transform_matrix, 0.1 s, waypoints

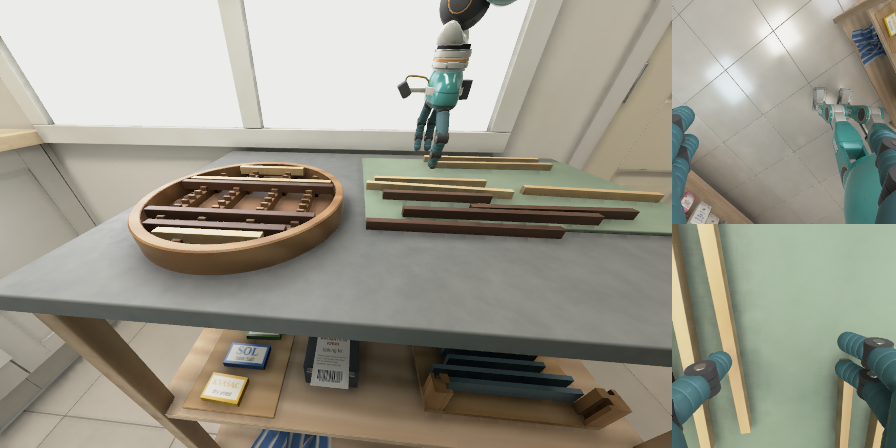R 373 -560 67, 6 -8 -99, 62 -77 10, 79, tips 0 -49 146, 12 48 147, -12 47 147. L 321 403 312, 0 -1 -100, 0 -100 1, 126, tips 0 75 145, 12 -74 147, -12 -74 147. Base. Head -46 33. Camera 170 -64 196, 59 -61 -54, -72 -70 0
right matrix: 0.779 0.624 0.065 0.373 0.627 -0.775 -0.080 -0.560 0.000 0.103 -0.995 0.067; gripper: 0.079; thumb: 0.000 -0.049 0.146; index: 0.012 0.048 0.147; middle: -0.012 0.047 0.147
left matrix: 1.000 0.002 -0.002 0.321 0.002 -1.000 -0.007 0.403 -0.002 0.007 -1.000 0.312; gripper: 0.126; thumb: 0.000 0.075 0.145; index: 0.012 -0.074 0.147; middle: -0.012 -0.074 0.147
base: 0.000 0.000 0.000
head: -0.800 0.567

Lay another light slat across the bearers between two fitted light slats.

right matrix: 0.774 0.630 0.063 0.370 0.633 -0.771 -0.070 -0.557 0.004 0.094 -0.996 0.067; gripper: 0.058; thumb: 0.000 -0.037 0.136; index: 0.012 0.036 0.137; middle: -0.012 0.035 0.136
head: -0.799 0.567
